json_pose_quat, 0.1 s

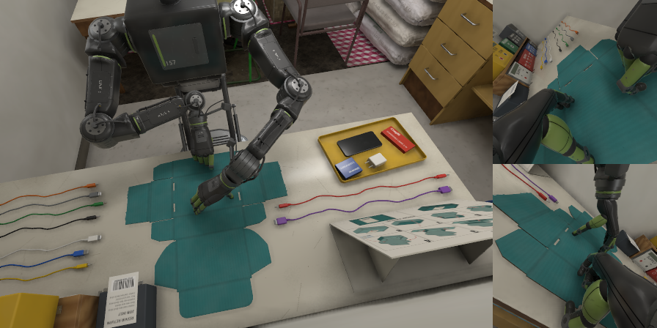R 372 25 1, 12 -2 -99, 99 1 12, 32, tips 16 14 108, 16 78 108, 6 44 75, -10 40 66, -21 39 60. L 531 21 15, 4 -3 -100, -3 100 -3, 96, tips 15 9 124, 21 -106 124, 4 -103 126, -13 -107 122, -28 -104 102. Base. Camera 870 105 755, -52 5 -85, 17 98 -5
{"right": {"position": [0.372, 0.025, 0.001], "rotation": [0.047, 0.703, 0.709, 0.035], "gripper": 0.032, "thumb": [0.016, 0.014, 0.108], "index": [0.016, 0.078, 0.108], "middle": [0.006, 0.044, 0.075], "ring": [-0.010, 0.040, 0.066], "little": [-0.021, 0.039, 0.060]}, "left": {"position": [0.531, 0.021, 0.015], "rotation": [0.018, -0.017, 1.000, -0.017], "gripper": 0.096, "thumb": [0.015, 0.009, 0.124], "index": [0.021, -0.106, 0.124], "middle": [0.004, -0.103, 0.126], "ring": [-0.013, -0.107, 0.122], "little": [-0.028, -0.104, 0.102]}, "base": [0.000, 0.000, 0.000]}

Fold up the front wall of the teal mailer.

{"right": {"position": [0.384, 0.023, -0.001], "rotation": [0.055, 0.708, 0.703, 0.042], "gripper": 0.017, "thumb": [0.017, 0.024, 0.104], "index": [0.016, 0.077, 0.108], "little": [-0.021, 0.039, 0.059]}, "left": {"position": [0.523, 0.025, -0.008], "rotation": [0.001, -0.015, 1.000, -0.001], "gripper": 0.084, "thumb": [0.027, -0.001, 0.127], "middle": [0.007, -0.092, 0.129]}}
